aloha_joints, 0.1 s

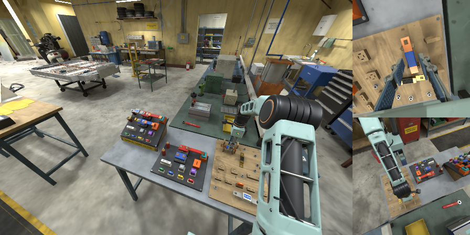R joints 0 49 3 76 -3 55 -86, 631 25 69, 0 0 -100, 100 1 0, 39. Torso joints 399. Base. Camera 1 168 691, 75 30 -59, 37 -93 0
[-0.008, 0.862, 0.058, 1.323, -0.059, 0.959, -1.504, 0.28, 0.399, 0.000, 0.000, 0.000]

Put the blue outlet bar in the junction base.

[-0.007, 0.876, 0.058, 1.325, -0.060, 0.941, -1.503, 0.28, 0.399, 0.000, 0.000, 0.000]
